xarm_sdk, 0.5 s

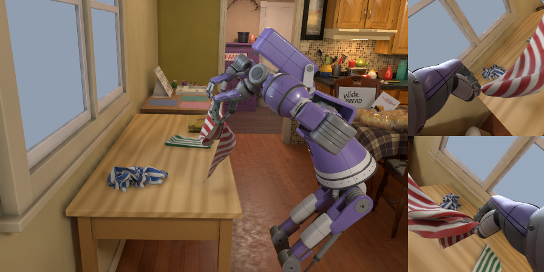R 447 -234 1130, 19 5 -98, 94 26 20, 1, tips 16 42 122, 21 58 125, 4 60 124, -13 55 122. L 443 225 1141, 19 -9 -98, -89 40 -21, 0, tips 15 -45 122, 21 -57 125, 4 -52 123, -13 -51 121. Base. Camera 517 1385 1450, -1 -95 -30, -100 1 2
right.set_servo_cartesian([446.9, -233.8, 1130.4, 168.4, 0.3, 105.6])
right.set_gripper_position(12)
right.move_thumb(16.0, 42.4, 122.0)
right.move_index(21.2, 57.6, 124.8)
right.move_middle(4.5, 59.9, 124.0)
right.move_ring(-12.7, 55.0, 121.7)
left.set_servo_cartesian([443.2, 225.0, 1141.3, -168.1, 0.0, -114.1])
left.set_gripper_position(0)
left.move_thumb(15.5, -44.9, 121.7)
left.move_index(20.9, -57.0, 125.0)
left.move_middle(4.3, -52.5, 123.1)
left.move_ring(-12.7, -51.5, 121.3)
base.move(0.0, 0.0, 0.0)

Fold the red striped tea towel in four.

right.set_servo_cartesian([435.1, -235.0, 1056.0, 171.3, 0.1, 103.4])
right.set_gripper_position(4)
right.move_thumb(16.9, 52.2, 118.0)
right.move_index(20.1, 50.4, 122.4)
right.move_middle(4.6, 57.3, 123.0)
right.move_ring(-12.6, 55.5, 121.7)
left.set_servo_cartesian([430.7, 225.2, 1069.3, -169.7, -0.1, -114.4])
left.set_gripper_position(1)
left.move_thumb(16.6, -53.5, 118.5)
left.move_index(20.3, -48.1, 121.9)
left.move_middle(4.4, -52.3, 123.6)
left.move_ring(-12.7, -52.2, 121.3)
base.move(0.0, -0.1, 0.0)
